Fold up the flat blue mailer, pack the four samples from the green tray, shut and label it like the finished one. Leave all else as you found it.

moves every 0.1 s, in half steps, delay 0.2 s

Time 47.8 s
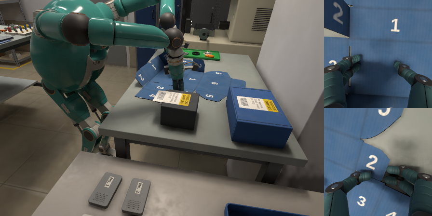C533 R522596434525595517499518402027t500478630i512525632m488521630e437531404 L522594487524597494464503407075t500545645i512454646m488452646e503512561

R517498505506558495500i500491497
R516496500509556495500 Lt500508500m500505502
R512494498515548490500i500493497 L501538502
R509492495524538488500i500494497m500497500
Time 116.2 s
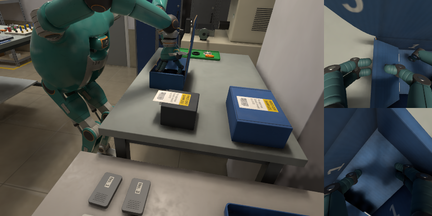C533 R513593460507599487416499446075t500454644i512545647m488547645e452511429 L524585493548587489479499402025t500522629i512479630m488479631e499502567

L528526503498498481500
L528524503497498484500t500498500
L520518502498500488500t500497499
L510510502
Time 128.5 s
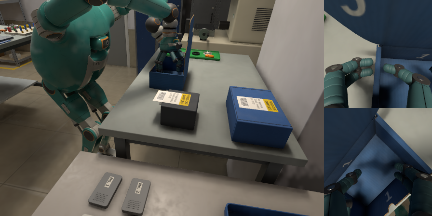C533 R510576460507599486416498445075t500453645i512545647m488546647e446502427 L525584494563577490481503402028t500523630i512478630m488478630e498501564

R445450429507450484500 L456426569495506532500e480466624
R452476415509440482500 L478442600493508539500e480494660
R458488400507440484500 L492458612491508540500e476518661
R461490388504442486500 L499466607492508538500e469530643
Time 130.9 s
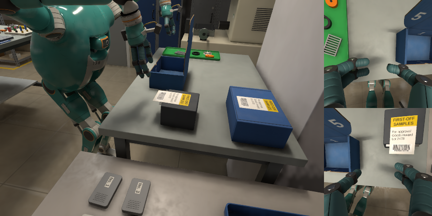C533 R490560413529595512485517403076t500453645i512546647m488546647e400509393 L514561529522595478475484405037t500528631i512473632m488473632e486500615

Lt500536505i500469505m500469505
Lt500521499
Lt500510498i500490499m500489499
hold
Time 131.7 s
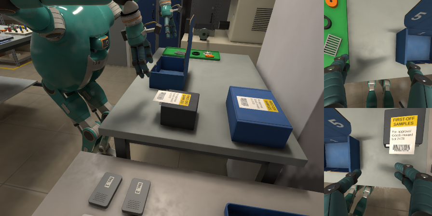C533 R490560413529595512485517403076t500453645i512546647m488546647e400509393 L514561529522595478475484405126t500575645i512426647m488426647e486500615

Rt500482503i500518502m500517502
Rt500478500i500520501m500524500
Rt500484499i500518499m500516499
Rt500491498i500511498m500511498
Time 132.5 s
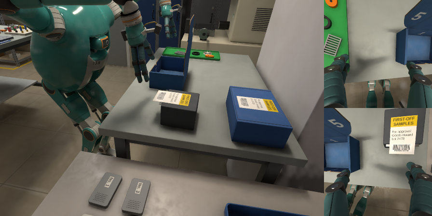C533 R490560413529595512485517403126t500424646i512573647m488574647e400509393 L514561529522595478475484405126t500575645i512426647m488426647e486500615

L512504521505506503500t500487500i500512500m500512500
L522506536507510505500t500488500i500511500m500511500
L529508549511512507500t500491500i500510499m500510499
L532508556512514508500t500494500i500510500m500510500
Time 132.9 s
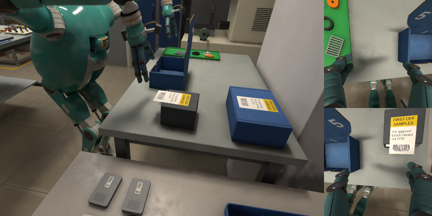C533 R490560413529595512485517403126t500425646i512574647m488574647e400509393 L517562533518596480471486405108t500563646i512438647m488437647e486501617

L533510560512516508500t500495500i500511500m500511500
L535510562513518507500t500494500i500511500m500511500
L535512562513518507500t500493500i500511500m500511500
L536510561513516507500t500492500i500511500m500511500e496506508
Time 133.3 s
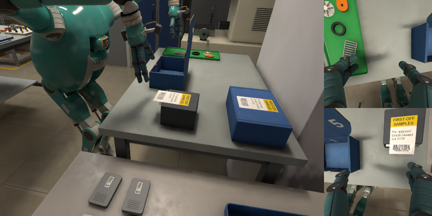C533 R490560413529595512485517403126t500425646i512574647m488574647e400509393 L524564547510599487461492408088t500556646i512450647m488450647e485505622

L536512561513516507500t500492500i500504500m500505500e498504504
L534518558513516507500t500492500i500505500m500505500e503506500
L529530551511514507500t500492500i500504500m500504500
L522540536508510504500t500503500i500501500m500501500
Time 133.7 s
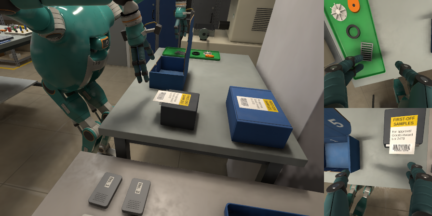C533 R490560413529595512485517403126t500425646i512574647m488574647e400509393 L532567560503600496450498414070t500546646i512459647m488459647e485507623

L511546517504506502500t500498499i500505499m500505499
L504544505t500497500i500501500m500501500
L500538503
L500528500t500499500i500500501m500499500
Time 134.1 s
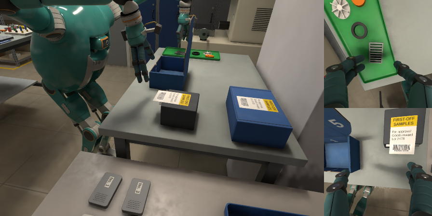C533 R490560413529595512485517403126t500425646i512574647m488574647e400509393 L535576565501600499445500416062t500543645i512463646m488463646e486510623

Lt500496500i500503500m500503500
Lt500497500i500500499m500500499
Lt500496500i500502500m500502500
Lt500499500i500498500m500499500
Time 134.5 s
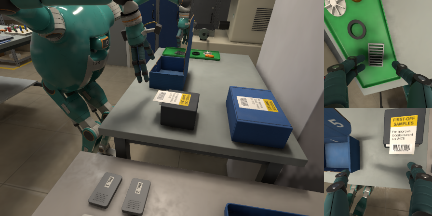C533 R490560413529595512485517403126t500425646i512574647m488574647e400509393 L535580565501600499445500416057t500538646i512464647m488464646e487511623

Li500499500
L498504501t500504500i500496500m500496500
L501522504i500496500m500496500
L503542507
L502550506m500498500
L500552503t500501500
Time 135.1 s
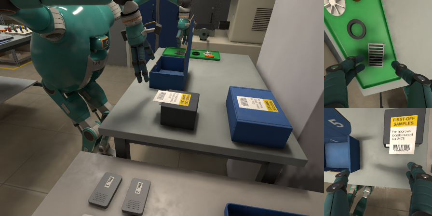C533 R490560413529595512485517403126t500425646i512574647m488574647e400509393 L535583566501600499445500416063t500541646i512460647m488461646e487512623

L500542500e506504495
L500528500
L500514500
hold
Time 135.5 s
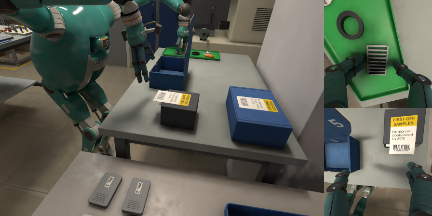C533 R490560413529595512485517403126t500425646i512574647m488574647e400509393 L535593566501600499445500416065t500542646i512460647m488460646e489514623

hold
L501504502500500500500
Lt500496500i500504500m500504501
L501500502t500488500i500512500m500512501
L501498502m500512500
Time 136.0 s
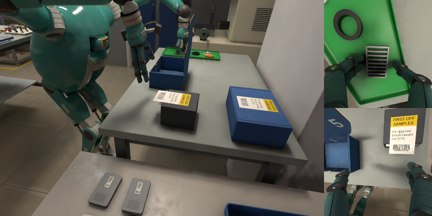C533 R490560413529595512485517403126t500425646i512574647m488574647e400509393 L535594566501600499445500416065t500542646i512460647m488460646e489514623

L500498500t500488500i500512500m500512500
Lt500495500i500504500m500513500
Lt500496499i500502499m500501499
Lt500492497i500505498m500502498
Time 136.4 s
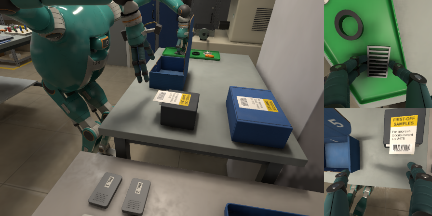C533 R490560413529595512485517403126t500425646i512574647m488574647e400509393 L535593567501600499445500416046t500533646i512469647m488469647e489514623

Lt500488497i500508498m500505498
Lm500507498
L500496500i500509499m500508499
L500474500
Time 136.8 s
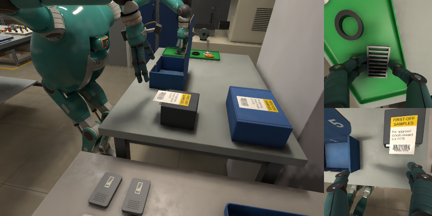C533 R490560413529595512485517403126t500425646i512574647m488574647e400509393 L535593567501600499445500416045t500531645i512468647m488468646e489514623

L499446498i500510498
L498416494
L494400487500498500500
L484416454500494497500e499468480
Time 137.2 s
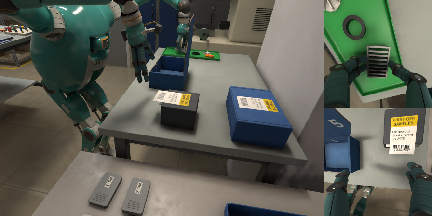C533 R490560413529595512485517403126t500425646i512574647m488574647e400509393 L535582566502600499445500416045t500531646i512469647m488469647e487512624

L470446419499490496500e513464459
L464472398499488496500e523470446
L462488389496486495500e525472439
L459494389495486494500e524474431
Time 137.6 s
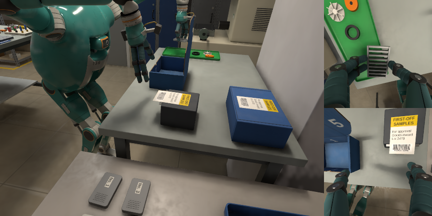C533 R490560413529595512485517403126t500425646i512574647m488574647e400509393 L529569551505600499451501413045t500531646i512469647m488469647e489505616

L459494389497486493500e522472423
L462496389498486494500e521474414
L464494388496488495500e517476407
L469498389496488495500e513480402
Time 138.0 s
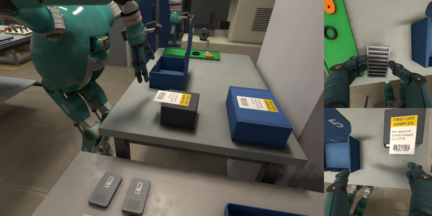C533 R490560413529595512485517403126t500425646i512574647m488574647e400509393 L521568526510599498461502408045t500531646i512469647m488469647e494499599

L475500386496488495500e508484396
L480502383496490495500e503492389
L483502383496492495500e498500389
L484502385497492497500e490504389
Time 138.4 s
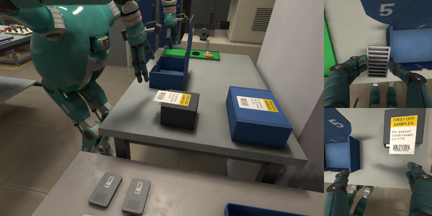C533 R490560413529595512485517403126t500425646i512574647m488574647e400509393 L515568500514599497469501405045t500531646i512469647m488469647e496495575

L482504386499492496500
L484504385498492494500
L486512390496492495500
L496544413497494497500
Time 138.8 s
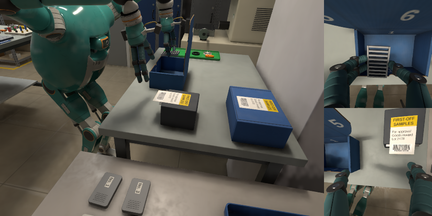C533 R490560413529595512485517403126t500425646i512574647m488574647e400509393 L511568474517599497475501403045t500531646i512469647m488469647e492498550

L508576442499496498500
L512588470
L510584490
L507568499e505524493
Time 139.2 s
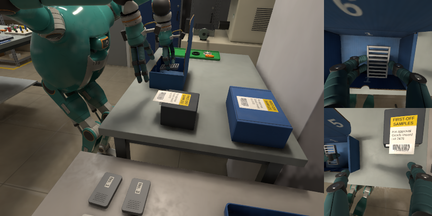C533 R490560413529595512485517403126t500425646i512574647m488574647e400509393 L511583460518598497479501402045t500531646i512469647m488469647e491509535

L503546500499500498500e505518496
L500522500e503510497
L500508500
hold
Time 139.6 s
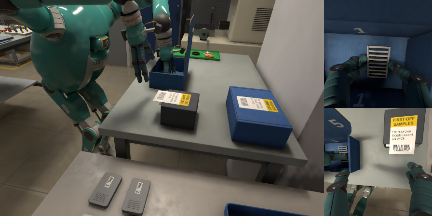C533 R490560413529595512485517403126t500425646i512574647m488574647e400509393 L512593460518598497479501402045t500531646i512469647m488469647e492513533

hold
Lt500495499i500505499m500503499
Lt500499500i500501500m500501500
Lt500501500i500498500m500499500
Lt500503500i500497500m500497500
Lt500504500i500496500m500496500
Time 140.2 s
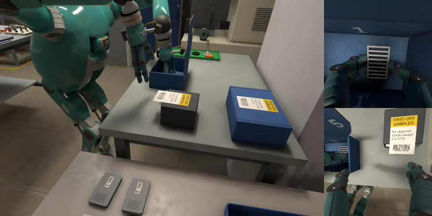C533 R490560413529595512485517403126t500425646i512574647m488574647e400509393 L512593460518598496479500402047t500532646i512468647m488468647e492513533

Lt500507500i500494500m500493500
Lm500495500
hold
hold
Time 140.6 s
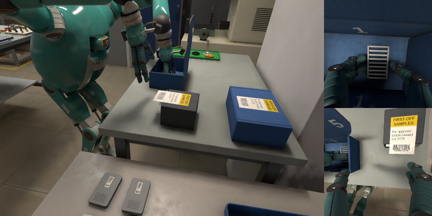C533 R490560413529595512485517403126t500425646i512574647m488574647e400509393 L512593460519598496479500402057t500538646i512463647m488463647e492513533

hold
L498480501
L496446501
L492414506
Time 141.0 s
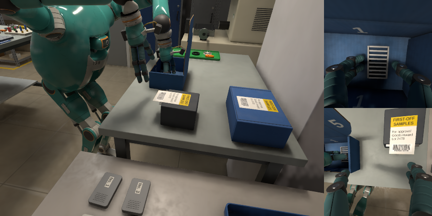C533 R490560413529595512485517403126t500425646i512574647m488574647e400509393 L512592460519598496479500402061t500540646i512461647m488461647e492512533

L486394514
L490408542
L503442583501498504500
L514474612e523460608
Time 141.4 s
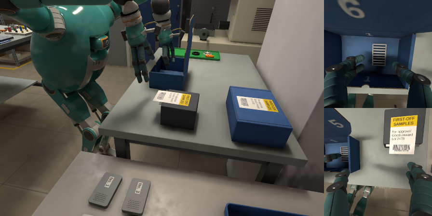C533 R490560413529595512485517403126t500425646i512574647m488574647e400509393 L510571465519598496479500402061t500540646i512461647m488461647e490501540

L517490623501498504500e521470615
L516496621502496506500e516484613
L518498621502496506500e511492615
L521498622502498506500e505500614
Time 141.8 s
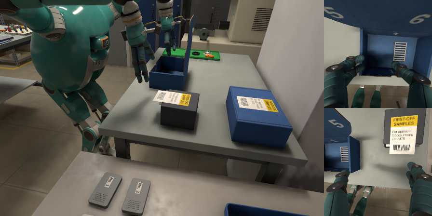C533 R490560413529595512485517403126t500425646i512574647m488574647e400509393 L513568490516599497481500402061t500540646i512461647m488461647e495495565

L526498621502498506500e498506612
L537500616502496506500e493512603
L554500608502496506500e494518587
L566502601502496506500e494524572
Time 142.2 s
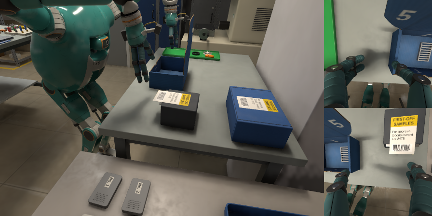C533 R490560413529595512485517403126t500425646i512574647m488574647e400509393 L519567517512599498483500401061t500540646i512461647m488461647e495496590

L575502599502496506500e493526562
L576504598502498506500e495526551
L577500595501498504500e496522539
L575502596502496506500e498522530
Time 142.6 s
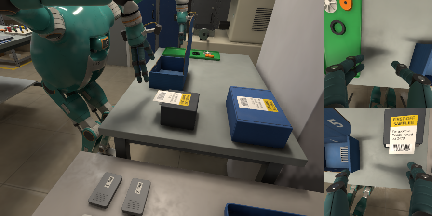C533 R490560413529595512485517403126t500425646i512574647m488574647e400509393 L535567539507600498485499401061t500540646i512461647m488461647e493501605

L576502598504496505500e501520520
L574512592503496503500e504520512
L568526584501496504500
L547542562
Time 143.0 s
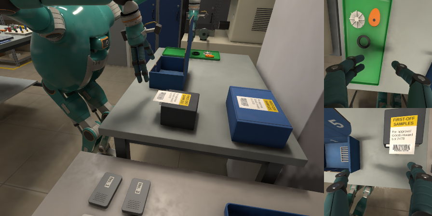C533 R490560413529595512485517403126t500425646i512574647m488574647e400509393 L552569560503600499488500401061t500540646i512461647m488461647e493506610

L523558528
L507550505
L502524499
L499504498
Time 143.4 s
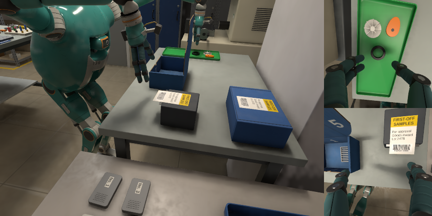C533 R490560413529595512485517403126t500425646i512574647m488574647e400509393 L558579569501600500489500401061t500540646i512461647m488461647e496512610

hold
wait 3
L502498499
hold
hold
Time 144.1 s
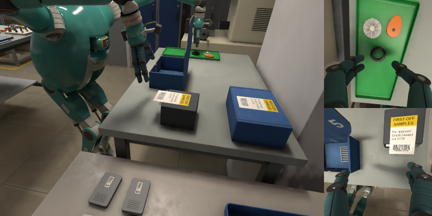C533 R490560413529595512485517403126t500425646i512574647m488574647e400509393 L558580569502600500489500401061t500540646i512461647m488461647e496512610

hold
L500522500
L502544499
L503554500
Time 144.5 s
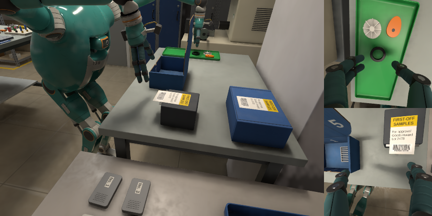C533 R490560413529595512485517403126t500425646i512574647m488574647e400509393 L558581568502600500489500401061t500540646i512461647m488461647e496512610

L503550500
L500540500
L500530500e503504495
L500516500
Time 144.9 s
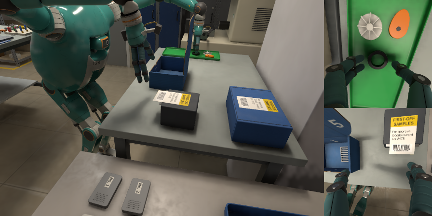C533 R490560413529595512485517403126t500425646i512574647m488574647e400509393 L559592568502600500489500401061t500540646i512461647m488461647e498516610

hold
hold
hold
L500500500t500491500i500508500m500508500
L500496500t500488500i500512500m500512500
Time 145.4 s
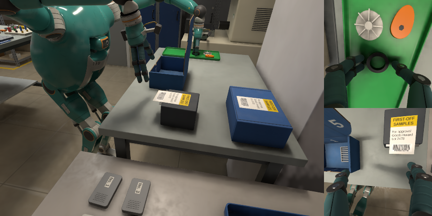C533 R490560413529595512485517403126t500425646i512574647m488574647e400509393 L559594568502600500489500401062t500540646i512461647m488461646e498516609

Lt500488500i500512500m500512500
Lt500487500i500513500m500512500
Lt500497499i500502499m500501500
Lt500493497i500504498m500503499
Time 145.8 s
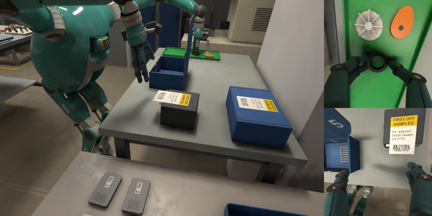C533 R490560413529595512485517403126t500425646i512574647m488574647e400509393 L559593568502600500489500401045t500532647i512470648m488470647e498516609

Lt500489496i500507497m500506498
Li500508498m500507498
L500494500t500489497i500509498m500508498
L500470500
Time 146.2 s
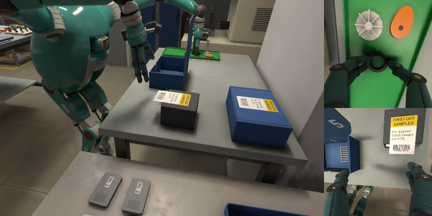C533 R490560413529595512485517403126t500425646i512574647m488574647e400509393 L559593568502600500489500401044t500530645i512469647m488469647e498516609

L499442498
L495412494
L487396484
L464418452500502500500
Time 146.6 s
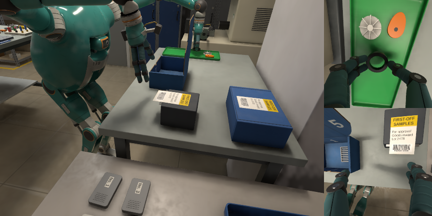C533 R490560413529595512485517403126t500425646i512574647m488574647e400509393 L558581568502600500489500401044t500530645i512469647m488469647e496512610

L439454421e490466488
L426478405502504499500e495468481
L423490405e498476478
L422496404499504498500e502478470
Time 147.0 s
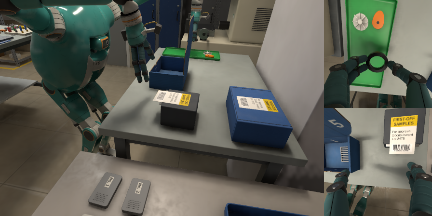C533 R490560413529595512485517403126t500425646i512574647m488574647e400509393 L547569553503600500487500401044t500530645i512469647m488469647e494505608

L424496402e504478461
L422494401499504498500e505476449
L424496402e505476442
L427496400500504500500e506478431
